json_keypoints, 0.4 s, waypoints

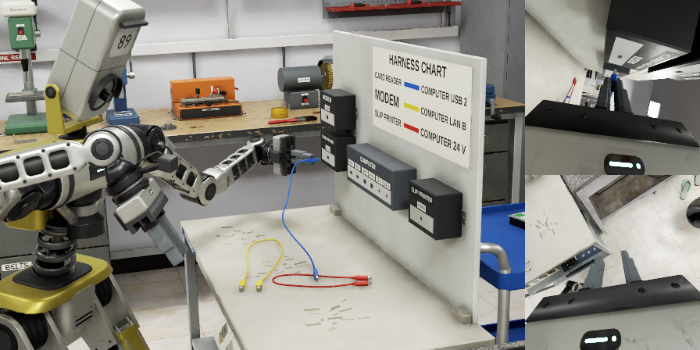R 458 -287 1073, 49 20 -85, 37 -93 0, 31. L 294 677 995, 94 -33 0, 0 1 100, 8. Base. Camera 1121 -1314 1514, -43 87 -25, 90 43 -4
{"right": {"points": [398.7, -310.3, 1175.1, 448.2, -263.0, 1073.3, 467.4, -310.6, 1073.4]}, "left": {"points": [180.8, 716.7, 995.0, 294.1, 677.0, 1009.1, 294.0, 676.7, 981.2]}, "base": [0.0, 0.0, 0.000]}

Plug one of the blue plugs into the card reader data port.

{"right": {"points": [398.9, -310.5, 1175.0, 448.3, -263.2, 1073.1, 467.5, -310.8, 1073.2]}, "left": {"points": [199.4, 732.6, 997.1, 312.7, 693.2, 1007.2, 312.7, 693.0, 987.2]}}
